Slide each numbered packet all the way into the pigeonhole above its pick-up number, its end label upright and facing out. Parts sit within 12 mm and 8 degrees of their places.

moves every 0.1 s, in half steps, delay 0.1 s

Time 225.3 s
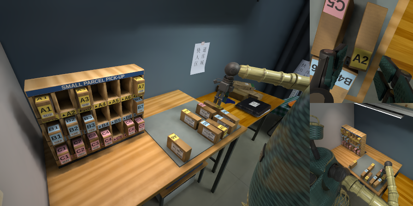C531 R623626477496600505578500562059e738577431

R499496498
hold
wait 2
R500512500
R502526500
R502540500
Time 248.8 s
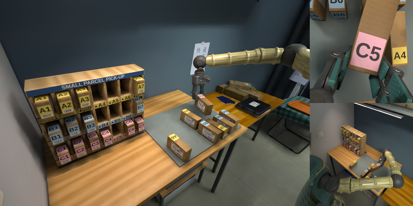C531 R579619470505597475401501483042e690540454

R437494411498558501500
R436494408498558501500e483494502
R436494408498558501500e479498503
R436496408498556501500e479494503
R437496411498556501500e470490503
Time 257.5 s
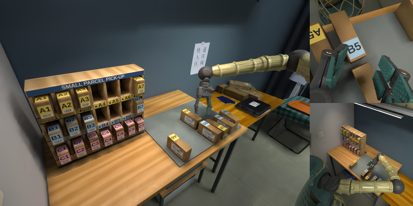C531 R588624442504586449401499490056e701548452

R590496553495440495500
R588498552497442495500
R574498545499450496500
R555496536499462496500
R532496522499476496500
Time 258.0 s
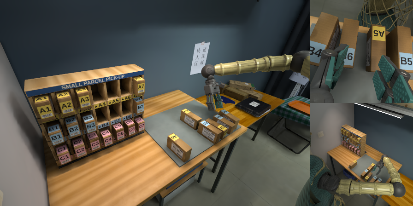C531 R608624454527584454415499448056e706547450

R512498511
hold
hold
hold
hold
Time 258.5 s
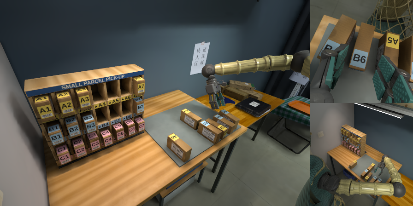C531 R611623456532584456419500442056e705547451

hold
R499498498
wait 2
R499500498
hold
R499502498
R499512498
R499526498
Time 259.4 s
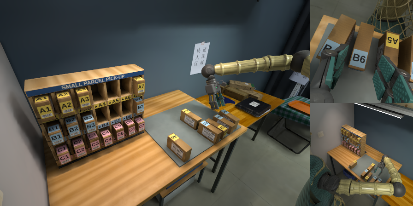C531 R610626456532584456419500442056e705547451

R498540500
R498550500e493516502
R500556500e493518502
R500556498e489514503
R499554498e491514504
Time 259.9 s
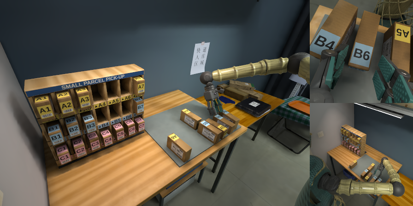C531 R610640456532584455419500442056e702551452

R499554498e491514502
R500548500
R500538500
R500518500
R500504498
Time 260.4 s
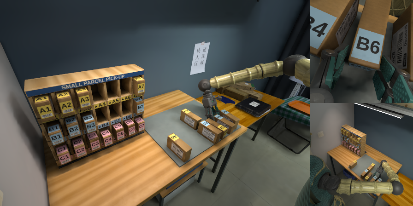C531 R610650456532583455419500442056e699554453

hold
R499500498502500500482
hold
hold
R500498498
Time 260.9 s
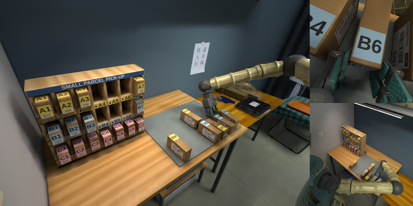C531 R610650456532584456419500442042e699554453

hold
R500498498500500500496
hold
hold
hold
R498498500
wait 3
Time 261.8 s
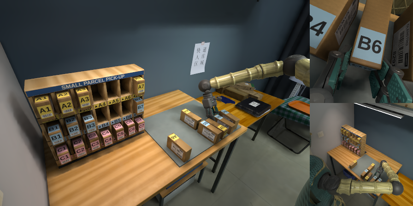C531 R610650456532584456419500442042e699554453

R500476498
R500450498
R498426500
R499414498
R493420494498504500500e515488496
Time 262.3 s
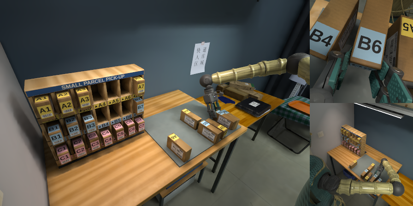C531 R610636456531584457419500442042e703550451

R486436488498512500500
R467456474500528500500
R446468460500544500500
R432474451500554500500
R428478448500556500500
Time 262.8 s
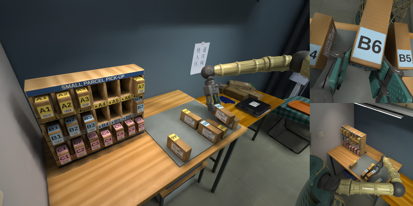C531 R600624449517585449405500468042e704548451

R427480443500558500500
R427482445500560502500e502500499
R425484445500560502500e504506499
R425484445500558502500
R425484445501558502500
